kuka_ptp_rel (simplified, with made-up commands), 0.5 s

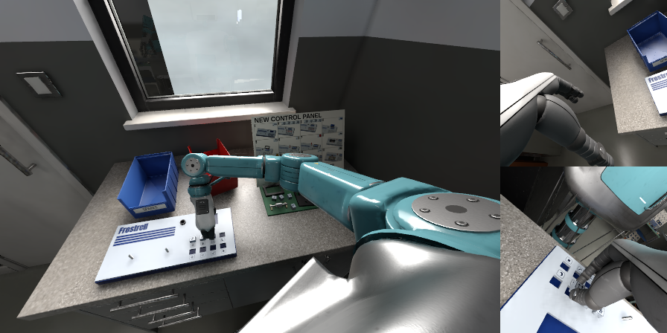R joints 62 26 -70 81 99 -97 -99, 387 -112 59, 0 0 -100, -88 47 0, 3, tips 15 34 124, 16 58 126, 7 45 62. L joints 72 65 -31 124 74 -104 45, 419 320 352, 0 0 -100, -100 0 0, 96, tips 15 12 123, 21 -106 124, 4 -106 125. Torso joints 411. Base. Head -37 41. Camera 105 -50 565, 60 -45 -66, -60 -80 0

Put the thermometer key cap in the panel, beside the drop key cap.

R: PTP_REL {A1 -0.30, A2 -1.43, A3 -0.16, A4 -4.07, A5 1.08, A6 -1.47, A7 -3.54}
R: GRIP(0.0)
